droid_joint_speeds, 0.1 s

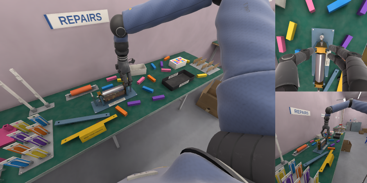R joints 120 34 -120 116 -68 15 -21, 703 -156 895, 5 1 -100, -98 -17 -5, 45, tips 0 -34 176, 15 33 178, -15 33 178. Torso joints 552. Base. Camera 132 -35 1370, 66 -26 -71, -36 -93 0

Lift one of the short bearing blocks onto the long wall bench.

[-0.04, 0.00, -0.01, 0.01, 0.02, -0.05, 0.01, 0.71, 0.000, 0.000, 0.000, 0.000, 0.000, 0.000, 0.000, 0.000, 0.000, 0.000, 0.000, 0.000, 0.00]
